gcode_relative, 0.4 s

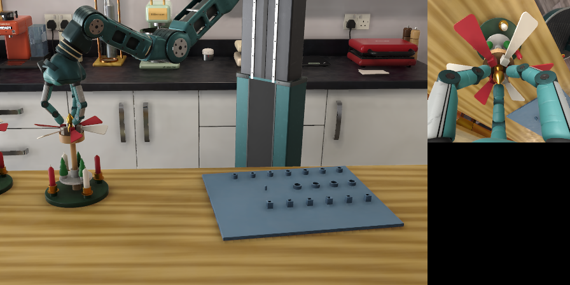R 674 -66 211, -1 1 -100, -89 46 1, 28, tips 0 -23 152, 19 11 151, -19 11 152. Base. Camera 1368 996 600, -71 -61 -35, -65 76 1

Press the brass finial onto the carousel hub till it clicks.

G91 G1 X0.0 Y0.0 Z0.0 A0.0 B0.0 C0.0 S29.5
M100 (thumb) 0.0 -4.4 2.5
M100 (index) 6.2 3.4 4.2
M100 (middle) -6.2 3.4 4.2
